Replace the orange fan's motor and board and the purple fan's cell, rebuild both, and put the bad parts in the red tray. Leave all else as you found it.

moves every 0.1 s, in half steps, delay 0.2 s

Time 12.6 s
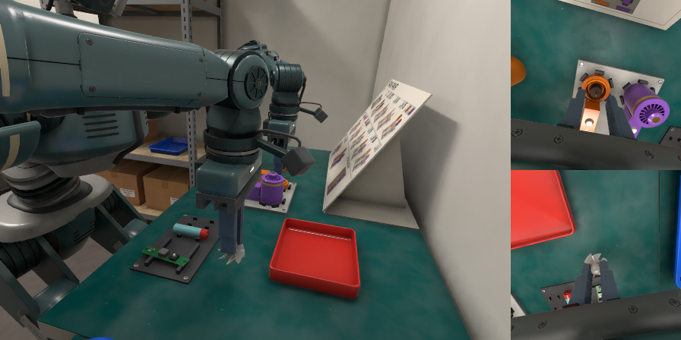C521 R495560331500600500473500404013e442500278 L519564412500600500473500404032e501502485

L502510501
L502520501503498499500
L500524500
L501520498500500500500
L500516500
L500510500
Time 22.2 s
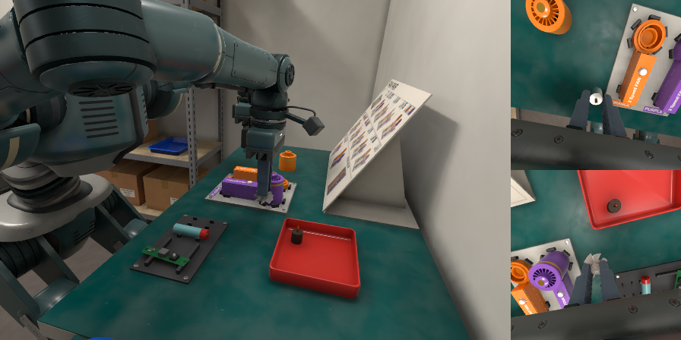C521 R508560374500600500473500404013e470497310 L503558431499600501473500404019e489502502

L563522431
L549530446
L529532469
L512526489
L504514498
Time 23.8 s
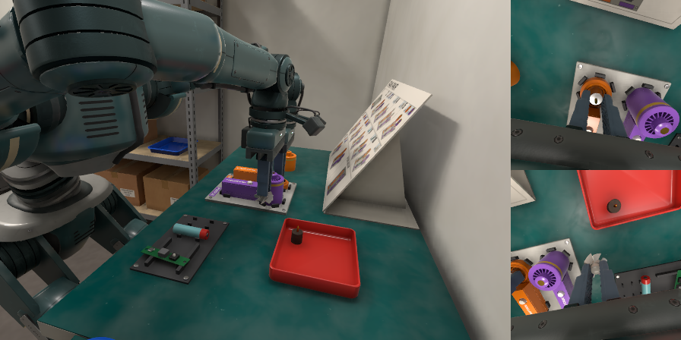C521 R508560374500600500473500404013e469497310 L519569412502600500474501404019e502504484

hold
hold
L500500500
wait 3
L500500500500500500513
hold
hold
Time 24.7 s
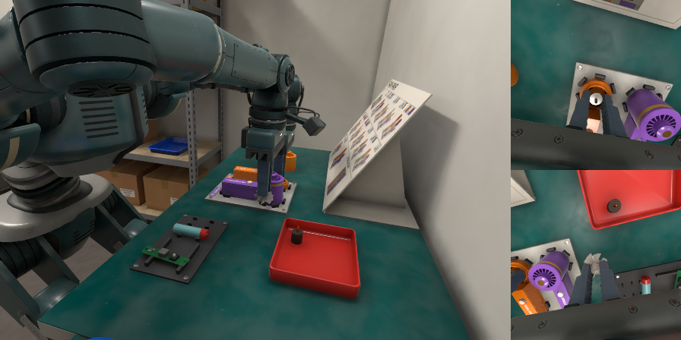C521 R508560374500600500473500404013e469497310 L519570412502600500474501404020e502504484

hold
R500496500 L500496500
R501486503 L500482500
R503472514 L500468507
R509462534 L506460520
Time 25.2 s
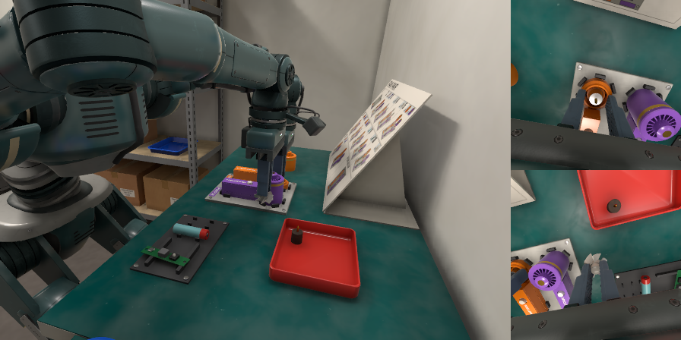C521 R508560374500600500473500404013e469496310 L519569412502600501474501404032e502504485

R516462553 L511462543500500500530
R520472570 L520474570
R523484579 L523486591
R523494583 L524496599e452516571
R523502583501500498500 L524500596e453516562
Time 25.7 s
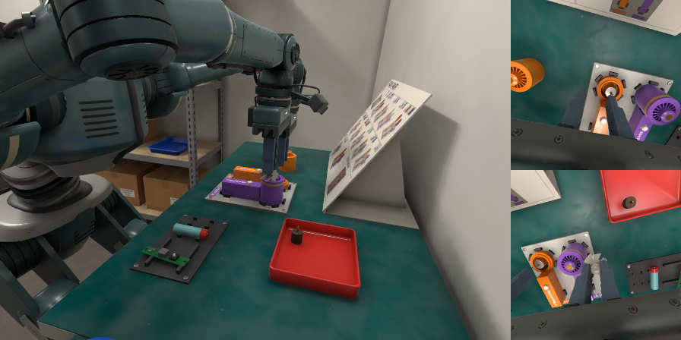C521 R511551387500600500473500404013e474494325 L522560424502600500474501404032e494504496

R524510582 L524504592501500503500e457518553
R522520576 L521508578e462514540
R518534561 L515510555e474510526
R512538544 L508508531e486510515
R507534523 L503504514
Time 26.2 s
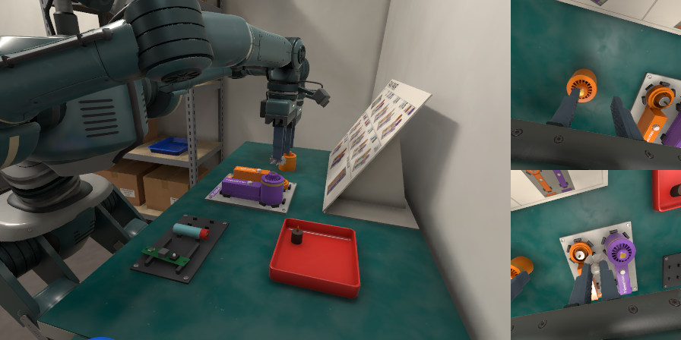C521 R517554408500600500473500404013e477499347 L528561447500600499473499404057e484508509

R503524509
hold
hold
hold
R498506499 L501518498
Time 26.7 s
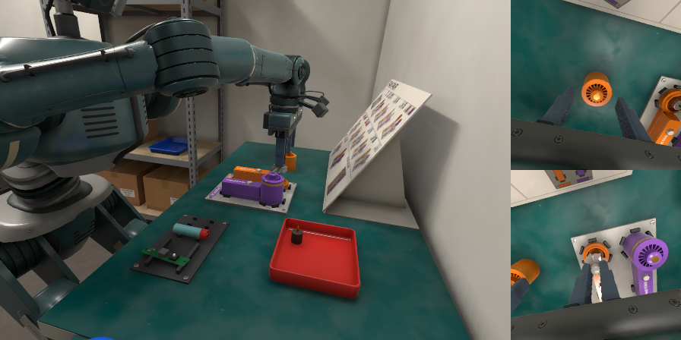C521 R519560413500600500473500404013e477502350 L529562450500600500473500404062e483508510

R498514499 L499536497
R500518500 L498544499
R500516500 L500540500
R500516500 L500536500
R500514500 L499528502
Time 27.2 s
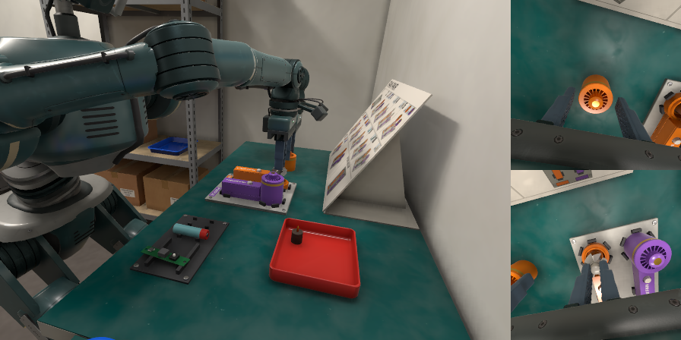C521 R519563412500600500473500404013e478503350 L529569450500600500473500404062e484511510

R500508500 L498518499
L500510500
L500506500
hold
L500500500
